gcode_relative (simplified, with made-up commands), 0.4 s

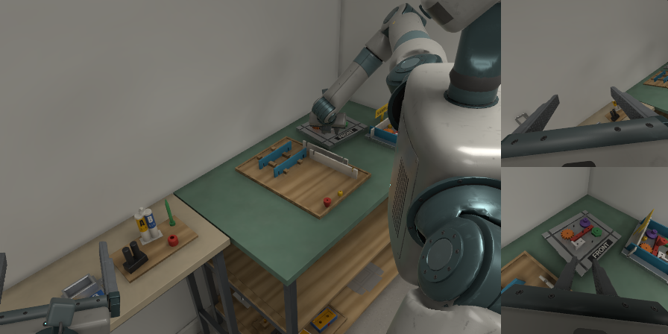R 258 -806 85, -7 -68 -73, -100 10 0, 37. L 651 225 469, 57 -82 -7, -79 -53 -30, 128. Base. Camera 238 546 901, 21 -78 -59, -98 -20 -9

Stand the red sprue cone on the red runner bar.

T1 G91 G1 X-0.9 Y61.2 Z0.0 A-1.9 B0.1 C16.4 S37.4
